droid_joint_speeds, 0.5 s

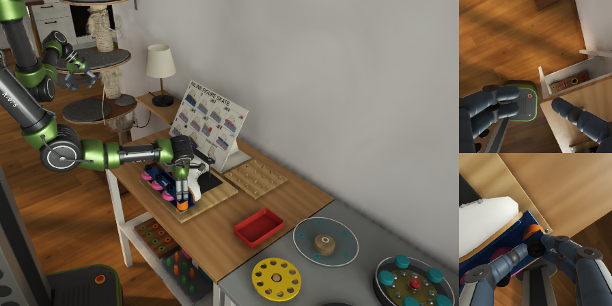R joints -9 15 66 36 -74 98, 543 -89 105, -2 -7 -100, -12 -99 7, 17, tips 0 -18 145, 12 16 147, -12 16 146. L joints 83 2 106 41 -101 104, 204 601 249, 0 0 -100, 100 -7 0, 38, tips 0 28 129, 12 -27 131, -12 -27 130. Torso joints 837. Base. Camera 406 -1080 960, 25 79 -56, 96 -28 3

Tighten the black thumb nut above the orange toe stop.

[-0.07, -0.10, 0.13, -0.34, 0.42, 0.90, 0.98, 0.000, 0.000, 0.000, 0.000, 0.000, 0.000, 0.000, 0.000, 0.000, 0.00, 0.00, 0.00, 0.00, 0.00, 0.00, 0.69, 0.000, 0.000, 0.000, 0.000, 0.000, 0.000, 0.000, 0.000, 0.000, 0.000, 0.000, 0.000, 0.000]
